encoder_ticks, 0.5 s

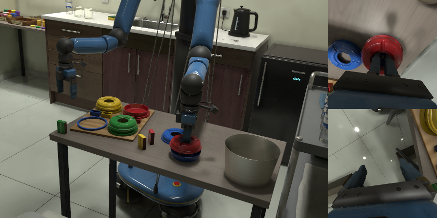R joints 0 17 79 0 -96 0, 540 -214 67, 0 0 -100, 0 100 0, 94. L joints 31 20 73 0 -93 -86, 490 459 60, 0 0 -100, 83 56 0, 17. Torso joints 729. Base. Camera 1424 1099 653, -72 -58 -38, -65 76 7
2046,2238,2946,2048,960,2050,94,2397,2273,2882,2048,990,1066,17,729,0,0,2048

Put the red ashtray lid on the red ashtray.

2046,2238,2946,2048,960,2050,94,2315,2116,3137,2048,889,1148,21,729,0,0,2048
